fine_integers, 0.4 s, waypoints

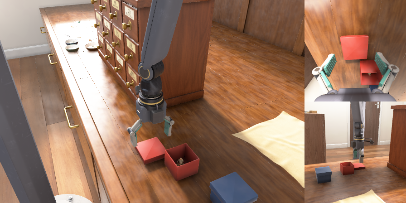R 347 149 54, 0 -1 -100, 71 70 0, 96. Camera 539 -368 544, -29 79 -54, 94 34 0
34748,14905,5417,12102,28953,-75,9599

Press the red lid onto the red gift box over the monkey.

34748,14905,5017,12047,28974,-39,9600
